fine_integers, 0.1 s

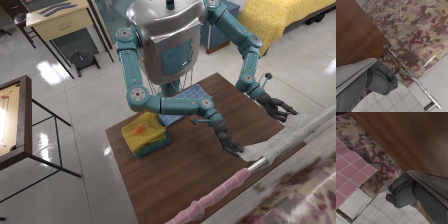R 765 -124 885, 88 0 48, 48 0 -88, 0, tips 17 43 122, 22 56 125, 4 57 124. L 765 138 892, 88 0 48, -48 0 88, 0, tips 15 -44 122, 22 -54 125, 4 -54 124. Base. Camera 843 -391 1430, -55 21 -81, 51 85 -12
76476,-12376,88532,-8373,8361,-14038,0,1664,4292,12182,2152,5648,12451,416,5675,12398,76494,13848,89211,8350,8317,14043,0,1510,-4428,12228,2170,-5402,12504,436,-5360,12407,0,0,0

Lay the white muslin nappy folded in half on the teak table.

75684,-12321,89307,-8513,8488,-13988,0,1679,5250,11803,2064,4661,12052,433,5397,12257,75709,13803,89985,8475,8456,13982,0,1711,-5646,11720,2041,-4358,12087,480,-5012,12309,-3,-1,0
